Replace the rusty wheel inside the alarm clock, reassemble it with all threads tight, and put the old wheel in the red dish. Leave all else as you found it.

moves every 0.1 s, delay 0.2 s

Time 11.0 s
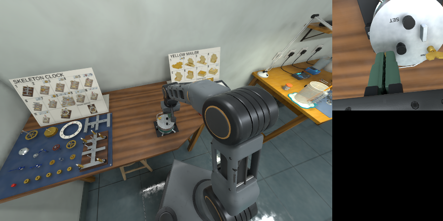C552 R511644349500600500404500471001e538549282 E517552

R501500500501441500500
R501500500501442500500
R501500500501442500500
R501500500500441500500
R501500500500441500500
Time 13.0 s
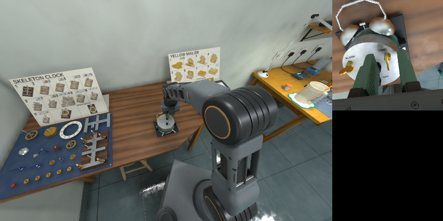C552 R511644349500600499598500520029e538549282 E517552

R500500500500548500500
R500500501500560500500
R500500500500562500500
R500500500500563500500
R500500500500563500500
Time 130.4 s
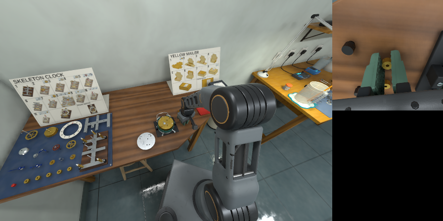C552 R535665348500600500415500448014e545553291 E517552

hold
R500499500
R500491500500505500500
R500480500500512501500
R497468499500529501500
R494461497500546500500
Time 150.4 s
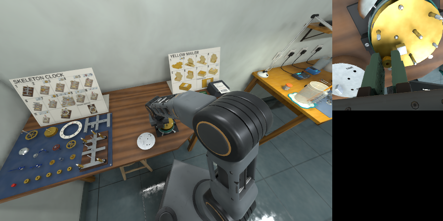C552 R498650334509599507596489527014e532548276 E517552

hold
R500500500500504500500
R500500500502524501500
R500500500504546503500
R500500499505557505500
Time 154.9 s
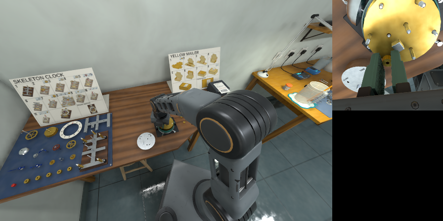C552 R498649334500600500600500495014e534547277 E517552

R500497501
R500497501500498500500
hold
hold
R501489500500506500500
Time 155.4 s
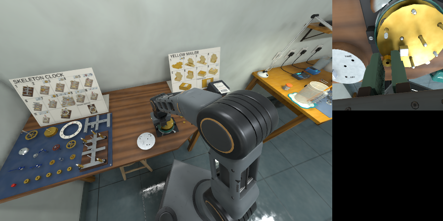C552 R498648334500600499593500536014e534547277 E517552

R505478500500514500500
R520473501500527500500
R536477503500539500500
R548493504500546500500
R552511504499548500500
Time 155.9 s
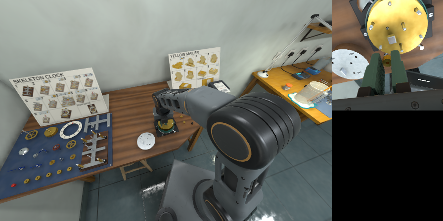C552 R503640335500600500600500509014e537545273 E517552

R552525504499549499500
R549532504500549499500
R543535503500545499500
R536535503500541500500
R526532502500534500500
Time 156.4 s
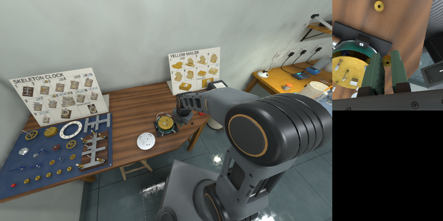C552 R528648336499600500571500430014e545544272 E517552

R517527501500526499500
R508521500500515499500
R502516500500506500500
R500509500
R500503500
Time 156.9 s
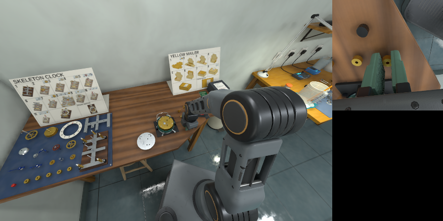C552 R538662337500600500532500405014e547547282 E517552

R500502500500500500500
hold
R500500500
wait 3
R500500500500500500510
R500500500500500500507
hold
hold
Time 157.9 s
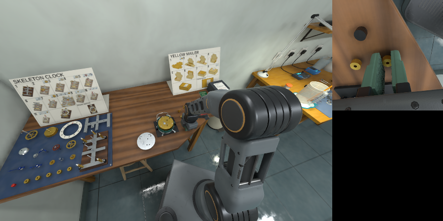C552 R538663337500600500532500405014e547548283 E517552

hold
hold
R500499500500500500495
R499492500500505500500
R497482500500513500500
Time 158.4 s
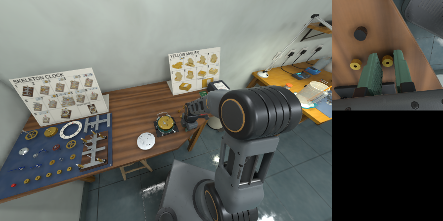C552 R538663337500600500532500405016e547548283 E517552

R487472501500528500500
R474467502500542500500
R463468503500550500500
R457473503500553501500
R454480503499554501500
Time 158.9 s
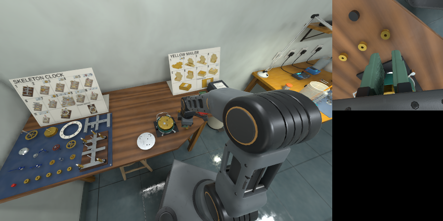C552 R531651338500600501486501401016e546545277 E517552

R453485503499553501500
R457491503499547501500
R463496503500539501500
R474502502500529501500
R484506502500520500500
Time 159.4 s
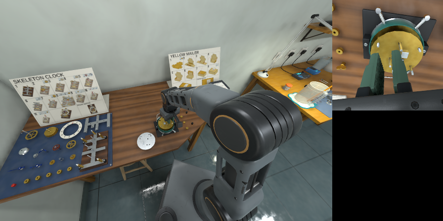C552 R508643340500600500414500449016e539545275 E517552

R493506501500511500500
hold
hold
hold
R500507500
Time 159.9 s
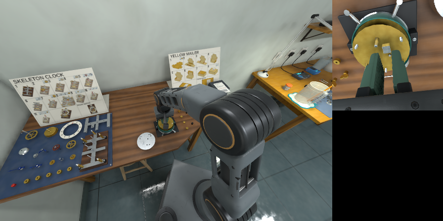C552 R502645340500600500404500472016e536547278 E517552

R500513500
R500516500
R500513500
R500508500
hold
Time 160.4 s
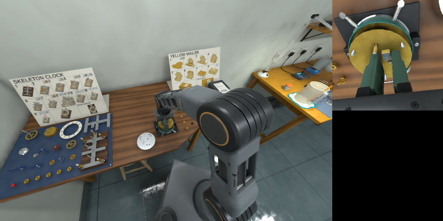C552 R502649340500600500404500472016e535548280 E517552

hold
R500500500500500501484
hold
hold
hold
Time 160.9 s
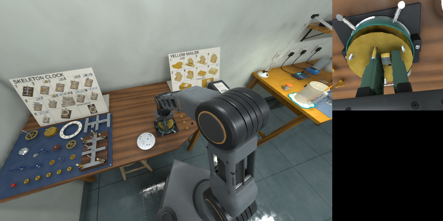C552 R502651340500600500404500472016e534549281 E517552

hold
hold
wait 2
R501491500
R501482500
R501474501
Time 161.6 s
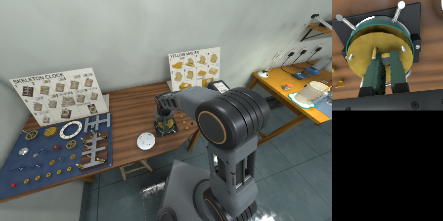C552 R502651340499600500404500472011e534549281 E517552

R501473504
R507472518
R513476535
R517489548
R519504553
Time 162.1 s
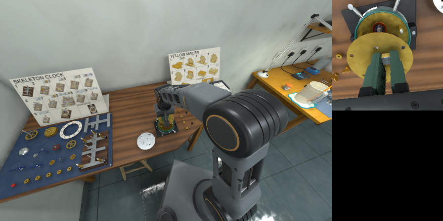C552 R503639343499600500404500472011e537547277 E517552

R520515554
R519521553
R518526551
R517530549
R517534545
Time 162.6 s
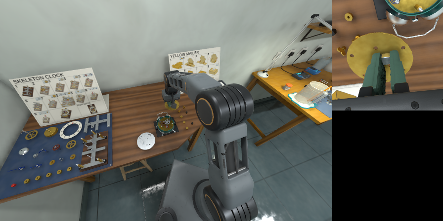C552 R513641369499600499404499472011e537557295 E517552

R515536540
R510534529
R506530519
R503523509
R501517503
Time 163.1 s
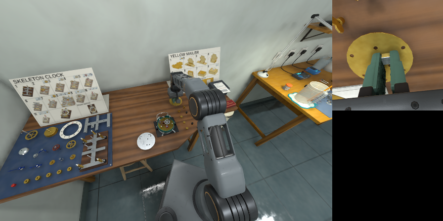C552 R521658390499600499404499472011e538577313 E517552

R500509500
hold
hold
R500500500
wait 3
R500500500500500500510
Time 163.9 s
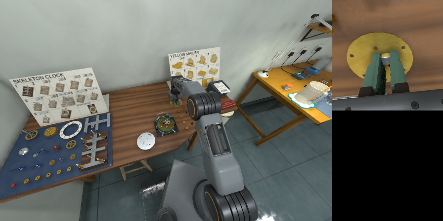C552 R522665393499600500404499472011e538582316 E517552

R500500500500500500505
hold
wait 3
R500496500500500500496
R500487499
R498475495500498500500
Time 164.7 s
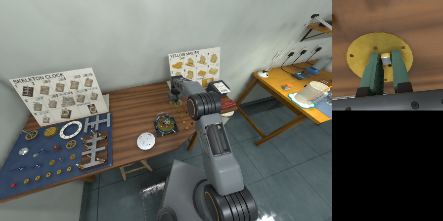C552 R522665393499600500404499472012e538582316 E517552

R495463485500496500500
R492459473500494499500
R489463461500493499500
R485472453500492500500
R484481448499493500500
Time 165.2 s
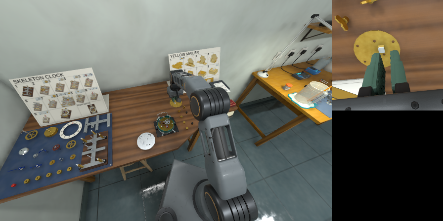C552 R519649385500600500406500466012e538572309 E517552

R483487445499493500500
R483493444499493500500
R484498447499493500500
R486503454499494500500
R489506465499495500500
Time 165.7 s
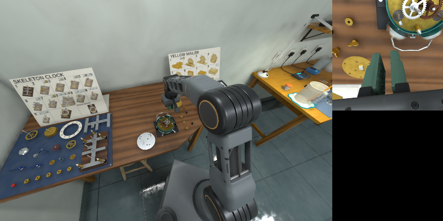C552 R511641358500600500411500454012e537553289 E517552

R493508477500497500500
R496508487500498500500
R498505494
hold
hold
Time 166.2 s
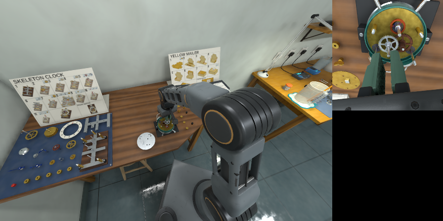C552 R507644345500600501414501448012e537548280 E517552

hold
R500507500
R500513500
R500517500
R500516500
R500515500
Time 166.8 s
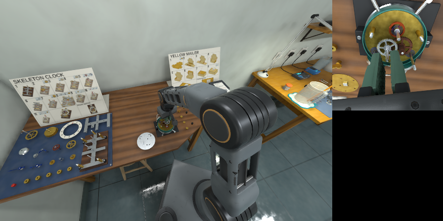C552 R506647345500600500414500448012e536549281 E517552

R500512500
R500507500
hold
hold
R501499500500500501488
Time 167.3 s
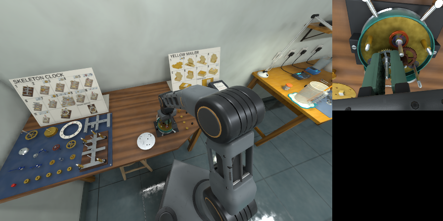C552 R506654344500600500414500448012e535551284 E517552

hold
R500500500
hold
hold
hold
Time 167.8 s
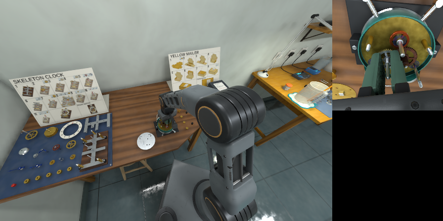C552 R506654345499600500414499448012e535551284 E517552

hold
hold
R501491500
R501482500
R500477500
R500476500
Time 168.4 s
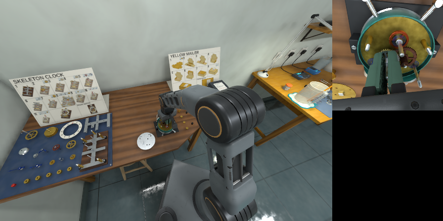C552 R506654344499600500414500448006e535550284 E517552

R501474500500498499500
R504471501500495499500
R516471505500489500500
R531475511500484500500
R543494515500482500500
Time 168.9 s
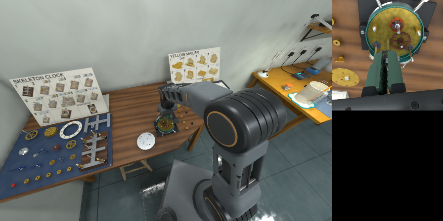C552 R507640345500600500416500445006e538547278 E517552

R548516517500481500500
R547532517500481499500
R545538516500481499500
R540540514500482499500
R536540513500483499500
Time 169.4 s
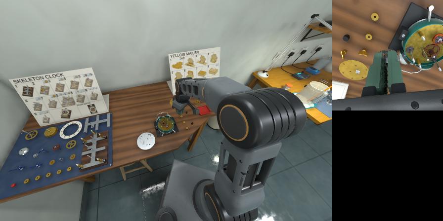C552 R527640352499600500437499422006e544547280 E517552

R527536510501486500500
R519530507501489500500
R510523503501493499500
R504517501
R500509500
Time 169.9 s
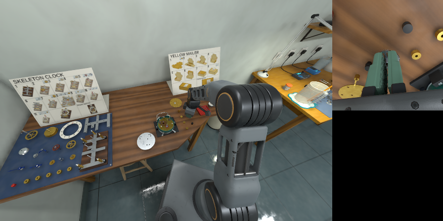C552 R544659357499600500461499408006e549554293 E517552

hold
hold
R500500500
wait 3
R500500500500500500510
R500500500500500500506
hold
hold
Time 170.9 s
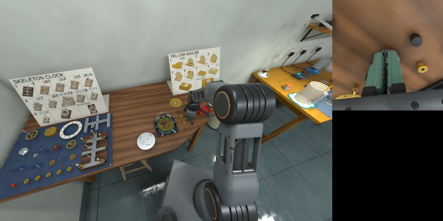C552 R545663357500600500463500407006e549555295 E517552

hold
hold
R500496500500499500503
R499485500500497500500
R492473497500493501500
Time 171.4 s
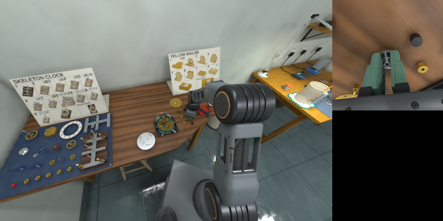C552 R545663357500600500463500407012e549555295 E517552

R478463492500487501500
R464462487500481500500
R453469483500479499500
R447478480499478500500
R443486480499478500500
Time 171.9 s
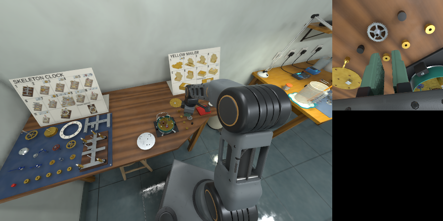C552 R537649355500600500481500402015e547550286 E517552

R445492481500480500500
R452498483500482501500
R462503486500485501500
R475507491500490501500
R486508495500494500500
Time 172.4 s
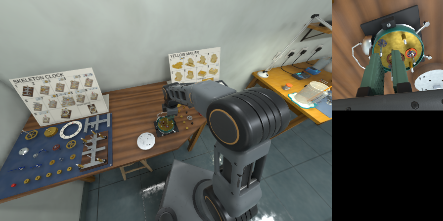C552 R512642346501600500514500401015e539547279 E517552

R494505498
hold
hold
hold
R501507500
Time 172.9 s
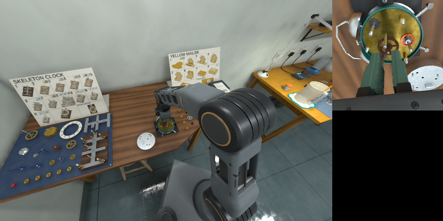C552 R502645343500600500528500404015e535548279 E517552

R501514500
R500518500
R500517500
R500516500
R500513501
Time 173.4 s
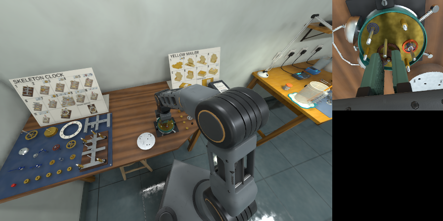C552 R502649343500600500527500404015e534549281 E517552

R500508500
hold
hold
R500500500500500500485
hold
hold
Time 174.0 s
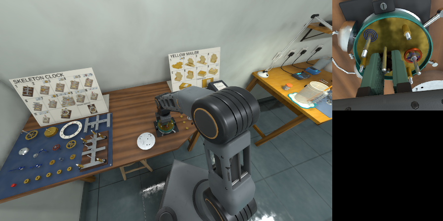C552 R502655343500600500527500404015e533551284 E517552

hold
hold
hold
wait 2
R501491500
R501482500
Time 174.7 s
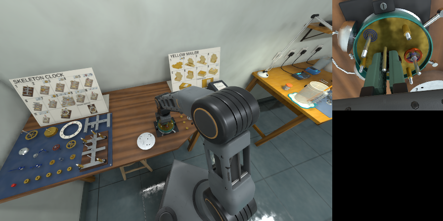C552 R502655343500600500527500404009e533551284 E517552

R500476500
R500475500
R501472500499501500500
R505468501499504500500
R516463507500507500500
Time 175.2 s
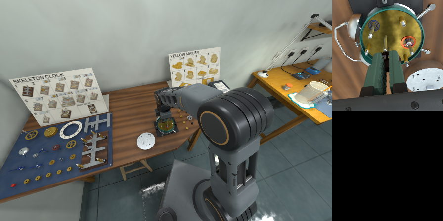C552 R502645343500600500527500404009e535548280 E517552

R529461513500510500500
R542471519500512500500
R551485522500512500500
R555499524500512500500
R556508525500512499500
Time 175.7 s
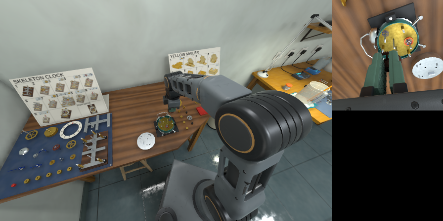C552 R516628349499600500512500401009e542545275 E517552

R555515525500512499500
R554518524500512499500
R553522523500512500500
R552525524500512500500
R551528523500512499500
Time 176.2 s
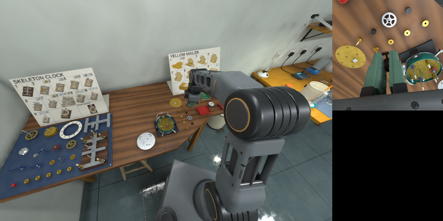C552 R544633361499600499490499401009e549547282 E517552

R548530521501511499500
R541530518501510499500
R533529515500509500500
R522525510500507500500
R512519506501505499500
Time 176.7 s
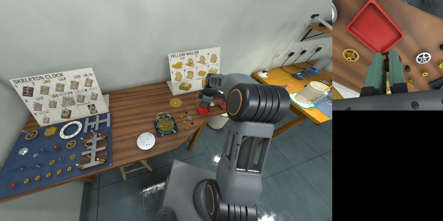C552 R568648371499600500470499404009e558556296 E517552

R504510502501502499500
hold
R500501500
hold
R500501500
R501506500
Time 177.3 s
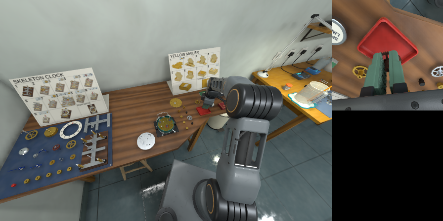C552 R573654373500600500465500406009e561561301 E517552

R501512499
R502517499
R502517499
R502515499
R501512499
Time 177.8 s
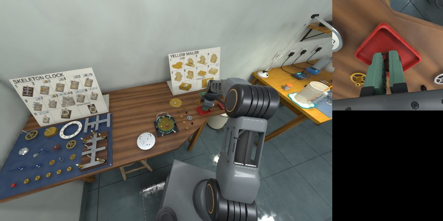C552 R573659373500600500465500406009e561562302 E517552

hold
R500502500
hold
hold
R500500500
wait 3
R500500500500500500510
R500500500500500500506
hold
hold
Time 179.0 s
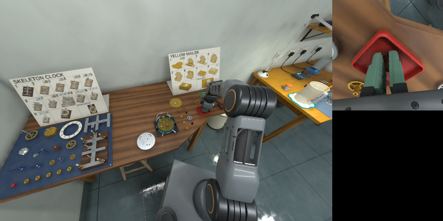C552 R574663373500600500465500406009e562564304 E517552

hold
hold
R500497500500500500504
R500488500500499500500
R499478505500496500500
R495470516500491500500
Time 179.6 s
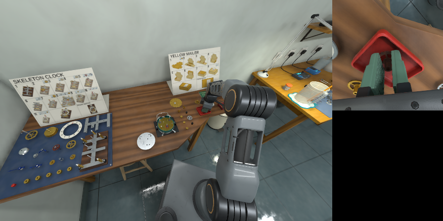C552 R574662372500600500465500406015e562564304 E517552

R490472528500487500500
R487485538500486500500
R486500541500486500500
R488510536500488500500
R491513527500491500500
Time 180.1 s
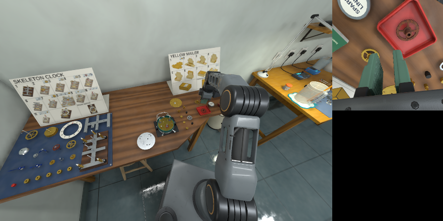C552 R570651385500600500483500401019e560566306 E517552

R495513516500494500500
R498511508500496500500
R499506503
hold
hold
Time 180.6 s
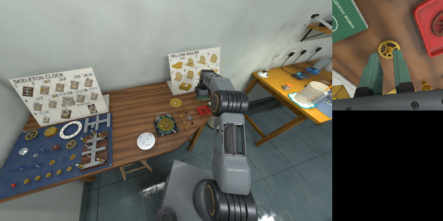C552 R566657395500600499496499400019e559579315 E517552

hold
R501507499
R501514497
R501517497
R501515499
R500509500
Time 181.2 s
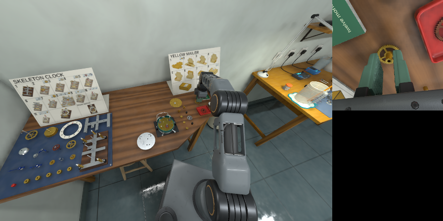C552 R567661395500600499496499400019e559580316 E517552

R500504500
R500500500501500500500
R500500500501500500481
hold
hold
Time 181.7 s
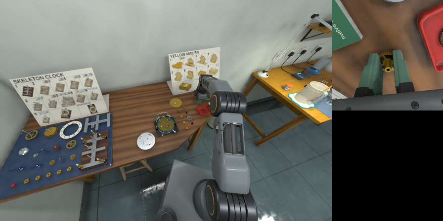C552 R567664395500600500496500400019e559581317 E517552

hold
hold
hold
hold
hold
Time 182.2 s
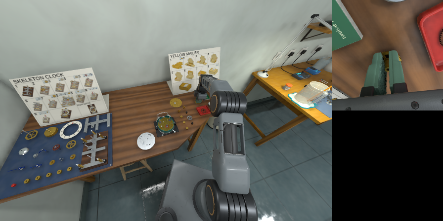C552 R567664395500600500496500400008e559581317 E517552

R494489495500499500500
R486479488500497500500
R471474477500495500500
R460476467499494500500
R453479461499494500500
R451481459499493500500
